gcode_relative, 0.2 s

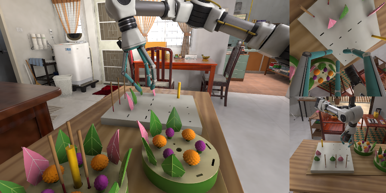R 609 -77 947, -27 -9 -96, -87 -41 28, 42, tips 0 -27 200, 24 14 199, -24 14 200. Camera 490 442 1105, 22 -91 -35, -97 -23 0

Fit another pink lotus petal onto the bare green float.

G91 G1 X8.3 Y-54.1 Z-5.4 A-0.6 B0.3 C-5.7 S42.2
